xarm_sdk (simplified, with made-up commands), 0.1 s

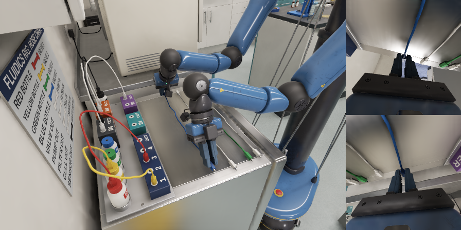R 593 -209 34, 3 -50 -87, 100 -4 6, 13. L 589 224 34, 2 50 -87, -100 -6 -6, 13. Base. Camera 795 562 517, -23 -75 -62, -94 34 -7
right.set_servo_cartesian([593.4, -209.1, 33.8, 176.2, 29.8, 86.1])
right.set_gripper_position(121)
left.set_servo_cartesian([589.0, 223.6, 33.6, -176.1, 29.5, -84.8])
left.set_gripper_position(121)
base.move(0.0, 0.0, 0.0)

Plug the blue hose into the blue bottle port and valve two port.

right.set_servo_cartesian([600.1, -198.6, 57.0, 170.8, 23.0, 81.1])
right.set_gripper_position(2)
left.set_servo_cartesian([593.9, 222.9, 55.3, -170.7, 23.0, -80.0])
left.set_gripper_position(2)
base.move(0.0, 0.1, 0.0)
